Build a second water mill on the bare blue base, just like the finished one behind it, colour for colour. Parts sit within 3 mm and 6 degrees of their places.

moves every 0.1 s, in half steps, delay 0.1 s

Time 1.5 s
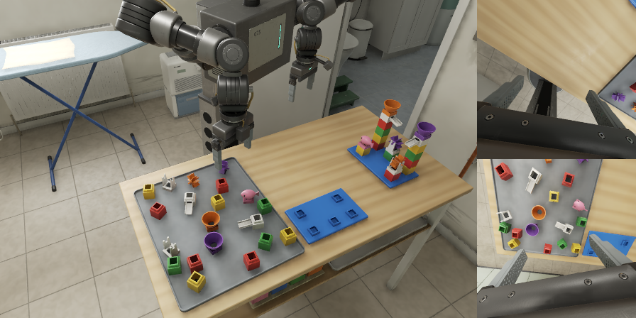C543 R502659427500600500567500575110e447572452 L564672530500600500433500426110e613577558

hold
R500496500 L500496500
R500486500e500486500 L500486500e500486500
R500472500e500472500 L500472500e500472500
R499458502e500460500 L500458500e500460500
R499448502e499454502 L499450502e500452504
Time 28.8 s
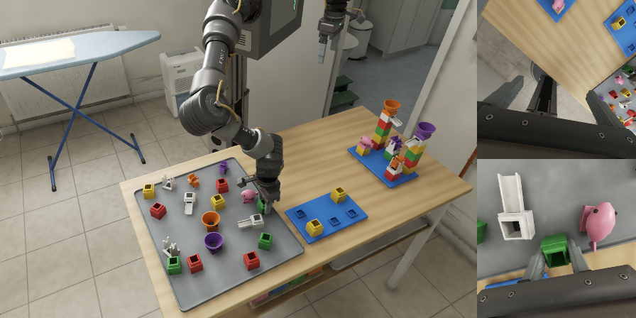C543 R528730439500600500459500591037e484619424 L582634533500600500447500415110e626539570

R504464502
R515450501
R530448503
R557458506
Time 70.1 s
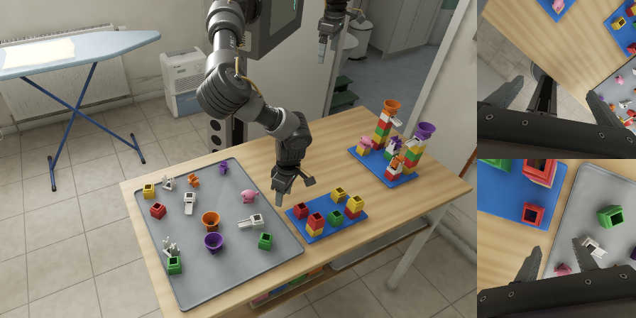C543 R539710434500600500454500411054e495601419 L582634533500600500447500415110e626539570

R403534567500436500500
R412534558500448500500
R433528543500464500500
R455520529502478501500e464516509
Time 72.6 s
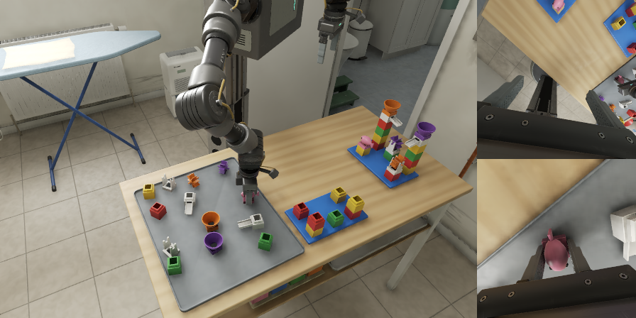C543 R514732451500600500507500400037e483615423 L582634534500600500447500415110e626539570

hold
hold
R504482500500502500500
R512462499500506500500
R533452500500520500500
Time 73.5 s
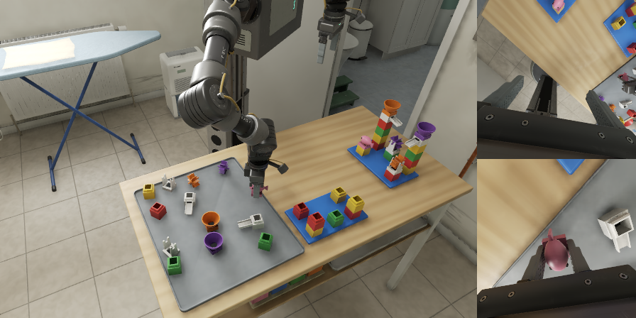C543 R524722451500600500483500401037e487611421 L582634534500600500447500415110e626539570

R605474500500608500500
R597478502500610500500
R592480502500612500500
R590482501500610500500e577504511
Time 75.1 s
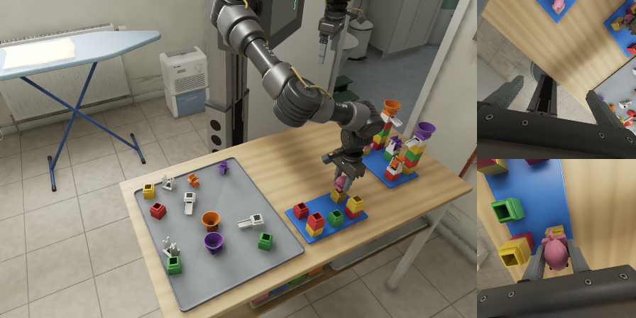C543 R595714451500600500454500589037e543618435 L583635534500600500447500415110e626539570

R500500500500500500500
hold
hold
R500514500
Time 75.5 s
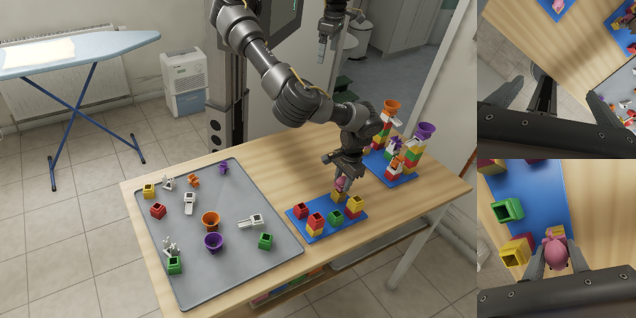C543 R594714451500600500455500589037e542619435 L582634533500600500447500415110e626539570

R500526500
R499532502
R500526500
R499522502
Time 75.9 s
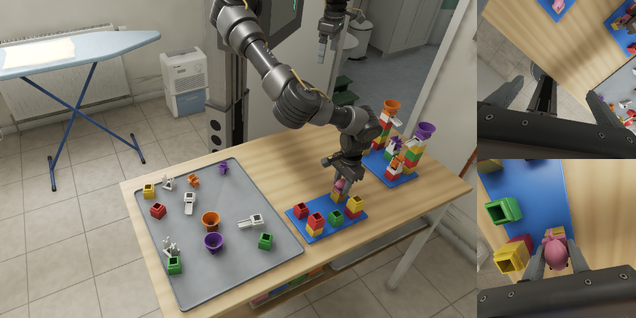C543 R595717451500600500455500589037e543621436 L582634534500600500447500415110e626539570

R500518500
R499512502
R500506500
hold
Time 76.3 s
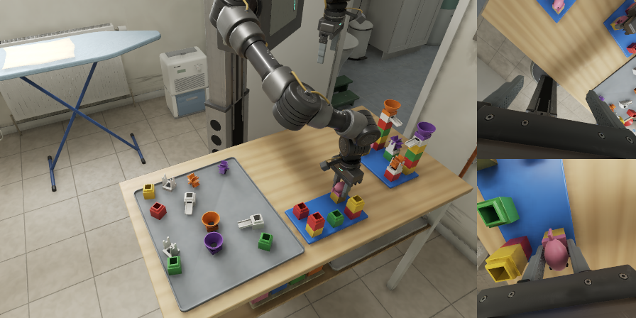C543 R595721451500600500455500589037e543623437 L582634534500600500447500415110e626539570

hold
R500504500
R500500500500500500513
hold
hold
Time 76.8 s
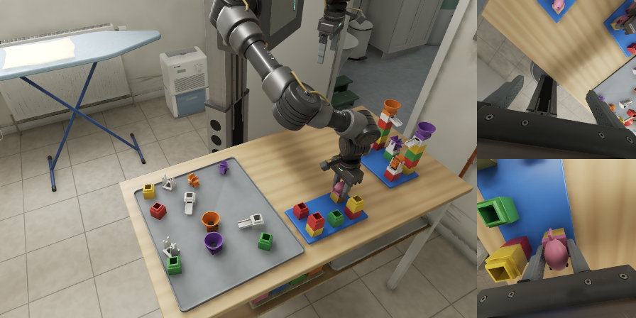C543 R595721451500600500455500589038e543623437 L582635534500600500447500415110e626539570

hold
R500494500
R499478502
R497460501
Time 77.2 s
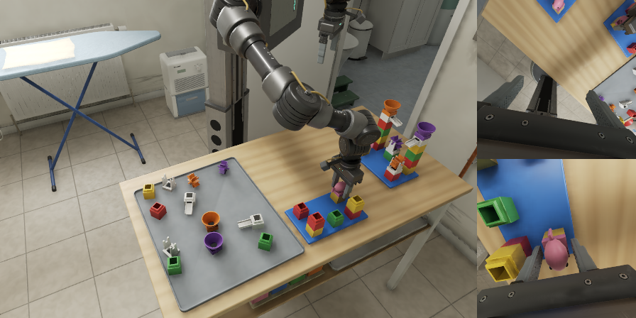C543 R595720451500600500455500589050e543623437 L582634534500600500447500415110e626539570

R491444500
R477436502
R449448504500496500500e458466467
R421466506500492500504e448458461
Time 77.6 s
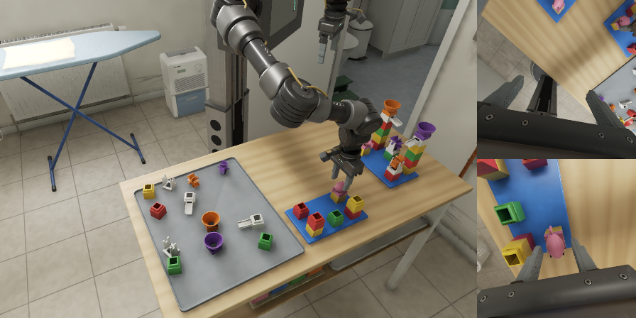C543 R592710451500600500455500589050e540618433 L583634533500600500447500415110e626539570

R394482509502490501500e427466458
R379488512502488501500
R370494512502486501500
R367494513502482501500
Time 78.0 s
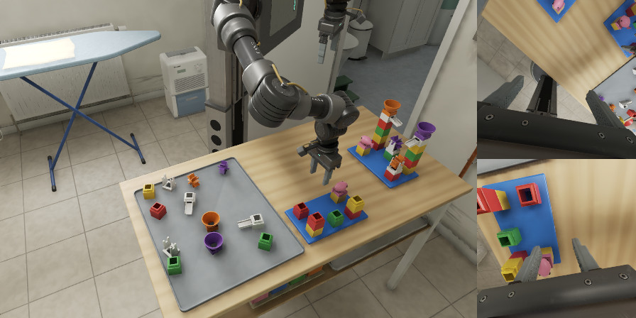C543 R571706453500600500448500585054e526612426 L583634533500600500447500415110e626539570

R370494512501482503500
R370496512499480502500
R370498512500480500500
R368500512500480500500e385482495
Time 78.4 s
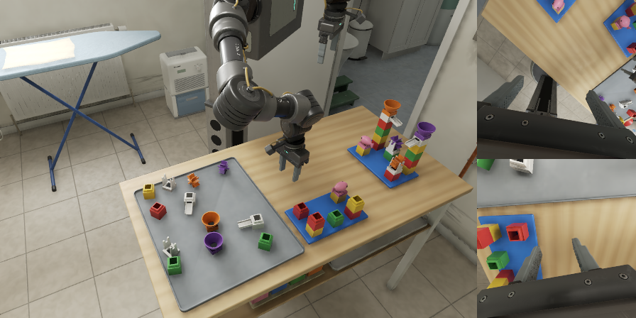C543 R545705455500600500438500578054e505611421 L582634533500600500447500415110e626539570

R368500512502480501500
R371502513502478501500
R371504513500478500500
R372506512500478500500
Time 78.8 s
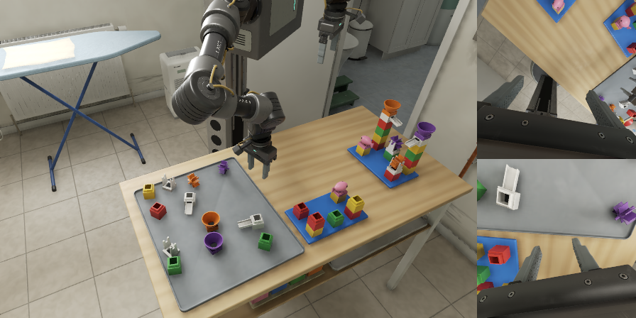C543 R519705458500600500427500568054e481607421 L582634533500600500447500415110e626539570

R370506511500480500500
R368508512500478500500
R368510512500478500500
R370512511500480500500
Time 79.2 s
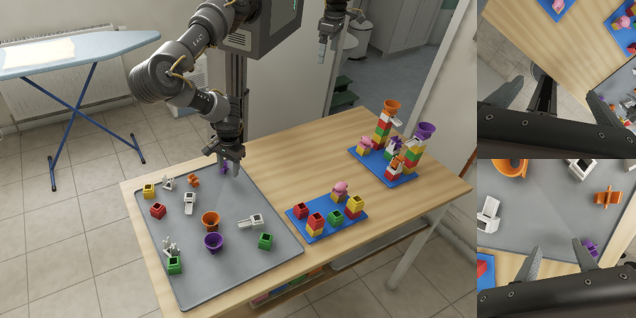C543 R493707460500600500418500557054e456599428 L582634533500600500447500415110e626539570

R372514512500482500500
R372516512500482500500
R372516512500482500500
R375518511498484499500e492482507
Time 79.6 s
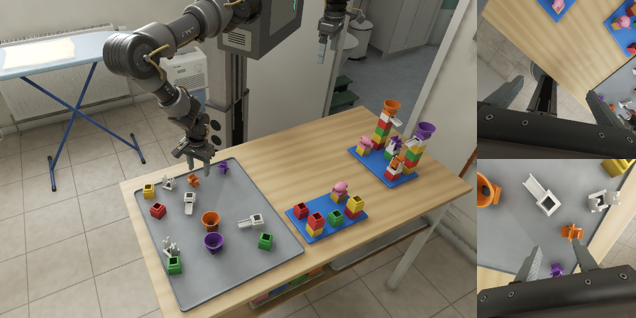C543 R468710463499600500411499546054e443588436 L582634534500600500447500415110e626539570

R383520508499486497500e510502494 Le498500499
R396522508501490498500e517522488
R426524506500492500500e514532489
R454524504
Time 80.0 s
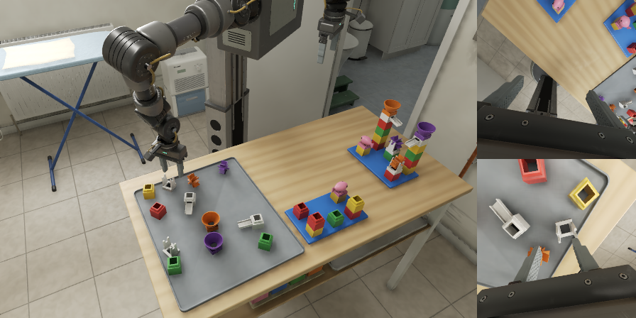C543 R445714465500600501408500539054e443587435 L582634534500600500447500415110e626539570

R479518503
hold
hold
hold
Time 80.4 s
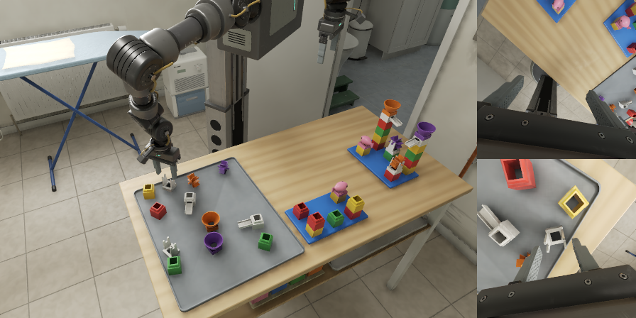C543 R441717465500600500407500537054e444592435 L582634533500600500447500415110e626539570

R503514499
R503528499500498500500
R502536501
R502534501
R502534501
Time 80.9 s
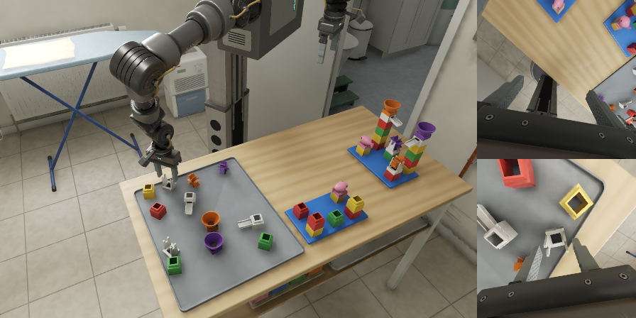C543 R441721465500600500407500537054e445596434 L582634533500600500447500415110e626539570

R502532501
R500528500
R500524500
R499516502
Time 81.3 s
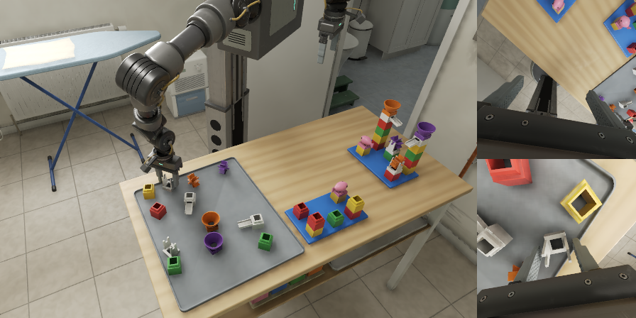C543 R441728465500600500407500537054e447603434 L582634533500600500447500415110e626539570

hold
hold
R500498500500500500475
hold
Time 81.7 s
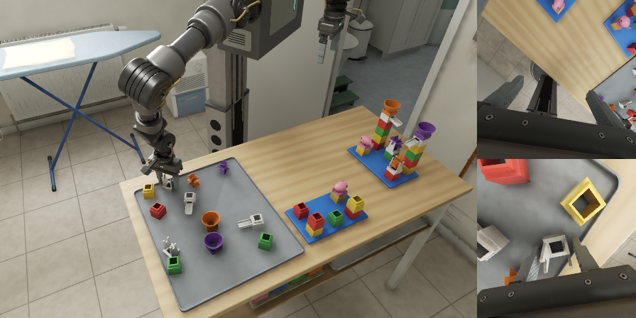C543 R441730465500600500407500537054e448605434 L582634533500600500447500415110e626539570

R500500500
hold
hold
hold
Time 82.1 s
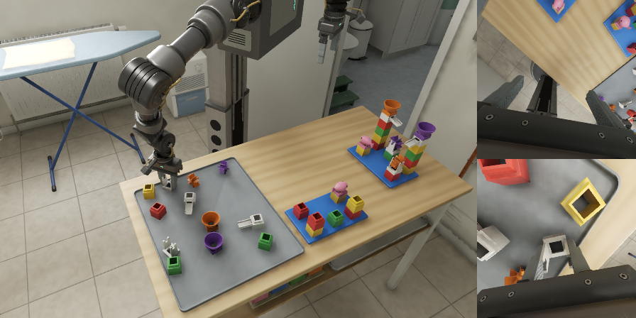C543 R441730465500600500407500537038e448605434 L582634533500600500447500415110e626539570

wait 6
R501482498
R506462496
R527444486500496500500
R551438478500492500500
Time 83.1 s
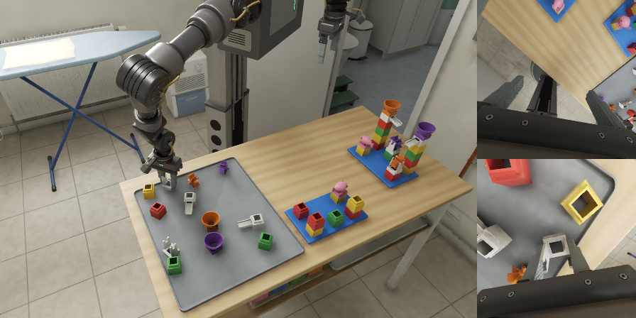C543 R442727465500600500407499537037e447602434 L582634533500600500447500415110e626539570

R580442463500488500500
R601452456501484498500
R615466451501480498500
R617480452500476500500
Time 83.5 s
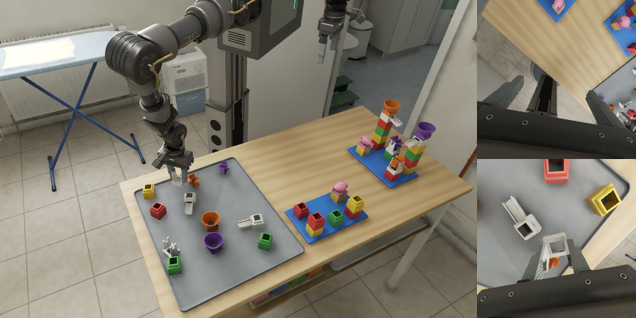C543 R455716458500600500404500529037e444588435 L582634534500600500447500415110e626539570

R618488453500474500500
R621490456500472500500
R622488459500470500500
R623488462499470502500
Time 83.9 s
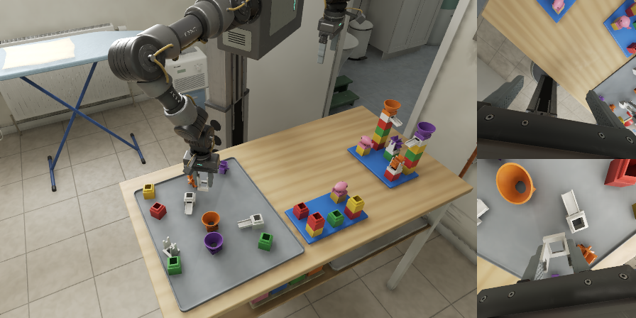C543 R479712449501600500401500512037e447590433 L582634533500600500447500415110e626539570

R624488464499468502500
R622490468500468500500
R626492470500468500500
R624494473500470500500
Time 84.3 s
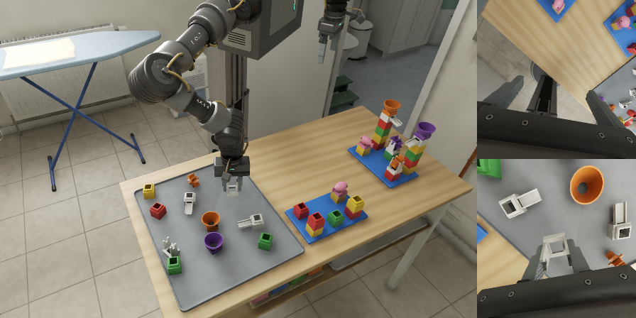C543 R503710442500600500400500491037e457601428 L582634533500600500447500415110e626539570

R625494476499472502500
R626496479499472502500
R627500481500474500500
R626502483500476500500
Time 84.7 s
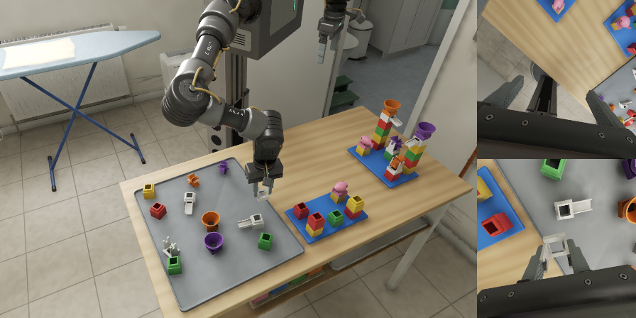C543 R528709436500600500404500471037e476612424 L582634533500600500447500415110e626539570

R618506486498480499500
R605508489498484499500e599520501
R579512494498488499500e580506501
R553512497e559500502
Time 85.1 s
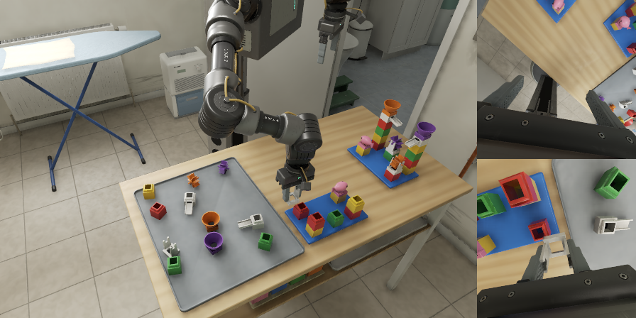C543 R551710433500600500409500458037e497619423 L583634533500600500447500415110e626539570

R525508499500498500500e528502502
hold
hold
hold
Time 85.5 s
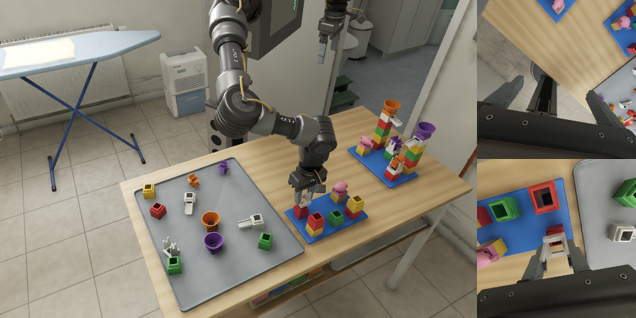C543 R559712433500600500411500455037e504619423 L583634534500600500447500415110e626539570

hold
R502514501
R502528501
R500532500
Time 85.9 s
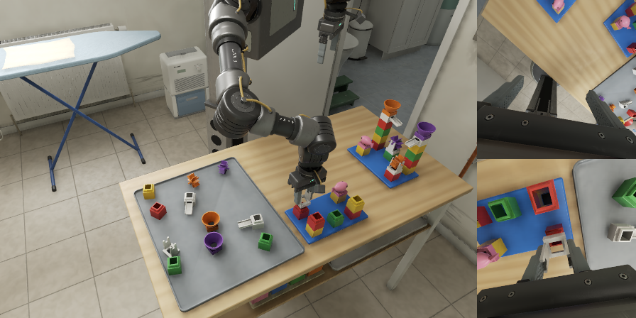C543 R559712433500600500411500455037e504619424 L582634533500600500447500415110e626539570

R498526499
R498522499
R499518502
R499512502
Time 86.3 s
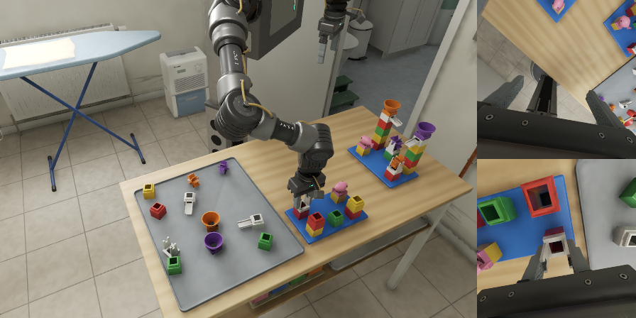C543 R559718433500600500411500455037e505622425 L582634533500600500447500415110e626539570

hold
hold
hold
R500504500
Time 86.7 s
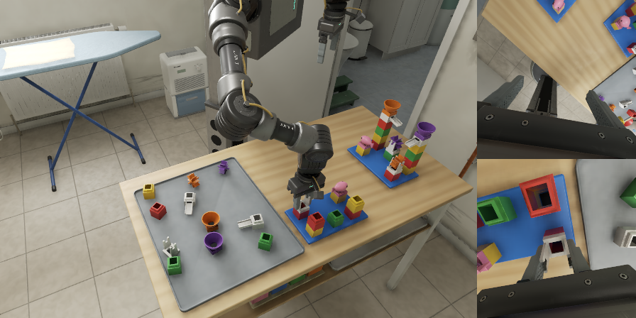C543 R559718433500600500411500455037e505623425 L582634534500600500447500415110e626539570

R498500499500500500513
hold
hold
hold
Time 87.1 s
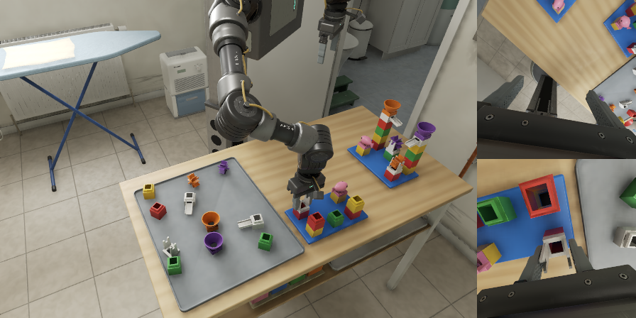C543 R559719433500600500411500455050e505623425 L583635533500600500447500415110e626539570

R501494503
R501478503
R500458500
R496438498
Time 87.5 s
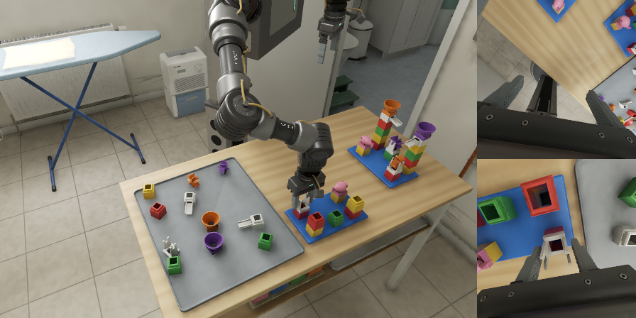C543 R558716433500600500411500455050e505622424 L582634533500600500447500415110e626539570

R488428497500502500500e486448482
R466440488500506500500e468446483
R443460481500512500493
R412480471502522501500
